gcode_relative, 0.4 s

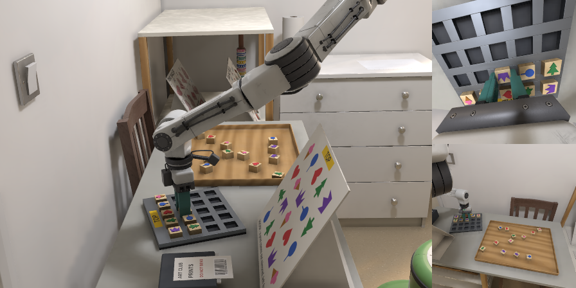R 800 196 32, -2 0 -100, -36 93 0, 29. Base. Camera 612 1366 660, 8 -93 -36, -100 -7 -3

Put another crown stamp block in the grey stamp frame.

G91 G1 X0.0 Y0.0 Z1.1 A0.0 B0.0 C0.0 S41.1
